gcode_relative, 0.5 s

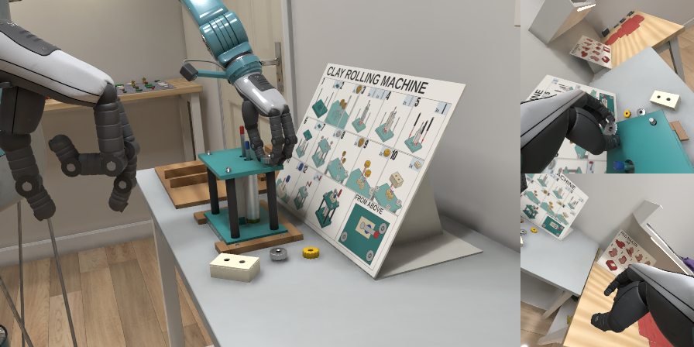R 449 -302 262, 0 0 -100, 97 26 0, 24, tips 15 19 125, 15 74 125, 6 43 74. L 493 218 149, -1 0 -100, -83 56 1, 21, tips 14 -29 124, 24 -66 125, 6 -65 126. Base. Camera 668 -664 393, -20 93 -29, 98 19 -8

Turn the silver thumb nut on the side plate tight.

T1 G91 G1 X0.0 Y0.0 Z0.0 A0.0 B0.0 C0.0 S24.8
T2 G91 G1 X-0.3 Y-0.7 Z0.5 A0.2 B-0.2 C49.9 S34.7
T2 M100 (thumb) 0.9 5.9 0.2
T2 M100 (index) 0.3 -6.4 0.3
T2 M100 (middle) 0.7 -9.0 -0.3
